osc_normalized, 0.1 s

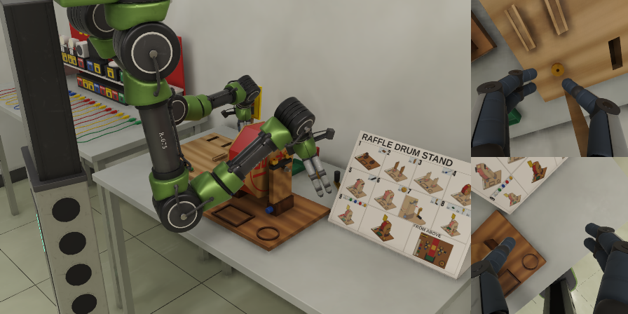R 516 -217 243, 34 -13 -93, -34 -94 1, 101, tips 0 -60 145, 12 58 147, -12 58 147. L 620 431 94, -2 -1 -100, 24 97 -2, 36, tips 0 27 145, 12 -26 146, -12 -26 146. Base. Camera -217 -1250 905, 39 82 -43, 90 -44 -3

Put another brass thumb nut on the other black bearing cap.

[0.000, 0.000, 0.000, 0.000, 0.000, 0.000, -0.61, 0.000, 0.000, 0.000, 0.000, 0.000, 0.000, 0.000, 0.000, 0.000, 0.003, 0.019, -0.014, 0.003, -0.009, 0.006, 0.43, 0.000, 0.000, 0.000, 0.000, 0.000, 0.000, 0.000, 0.000, 0.000, 0.000, 0.000, 0.000]
